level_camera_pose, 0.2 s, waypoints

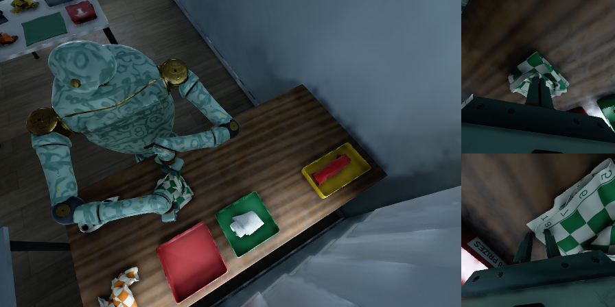R -267 990 157, 0 100 -2, -20 2 98, 25. L -267 911 323, -6 99 -14, 93 1 -37, 2. Base. Camera 1005, 0 91 42, 100 0 0
R433747289500600498480502598025 L433728331494599486593501463002 B500500500

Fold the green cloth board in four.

R433748289500600497480503598022 L433728331494599486593501463003
